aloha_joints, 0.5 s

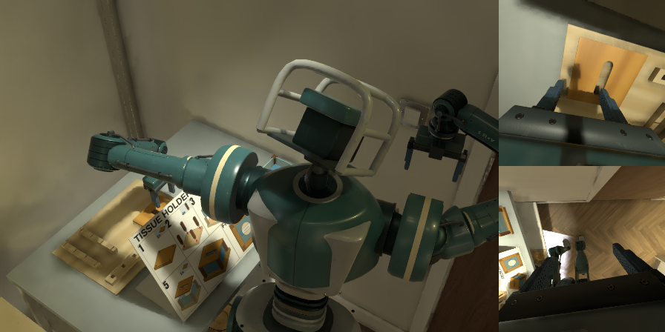R joints 113 56 -92 121 -70 98 -113, 360 -209 1133, 0 0 -100, 0 -100 0, 110. L joints 61 97 -101 95 91 -50 -103, 262 568 824, 0 0 -100, -98 17 0, 66. Torso joints 444. Base. Camera -733 -196 2117, 66 30 -69, 39 -92 -3
[1.072, 1.691, -1.768, 1.653, 1.583, -0.873, -1.795, 0.60, 1.978, 0.971, -1.610, 2.116, -1.218, 1.703, -1.977, 1.00, 0.444, 0.000, 0.000, 0.000]

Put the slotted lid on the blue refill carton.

[1.051, 1.667, -1.791, 1.622, 1.599, -0.832, -1.817, 0.60, 1.978, 0.971, -1.610, 2.116, -1.218, 1.703, -1.977, 1.00, 0.444, 0.000, 0.000, 0.000]
